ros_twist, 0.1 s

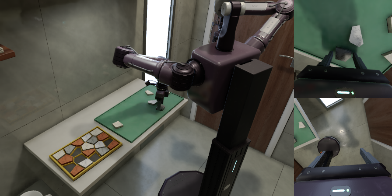R 355 -367 313, 0 0 -100, 0 -100 0, 110. L 363 84 33, 0 0 -100, 63 -78 0, 64. Base. Camera -572 862 908, 67 -48 -56, -56 -82 3

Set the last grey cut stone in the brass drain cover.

right_twist: {linear: {x: 0.000, y: 0.000, z: 0.000}, angular: {x: 0.00, y: 0.00, z: 0.00}}
right_gripper: {position: 0.110}
left_twist: {linear: {x: -0.005, y: 0.001, z: -0.004}, angular: {x: 0.00, y: 0.00, z: 0.00}}
left_gripper: {position: 0.064}
cmd_vel: {linear: {x: 0.000, y: 0.000}, angular: {z: 0.00}}
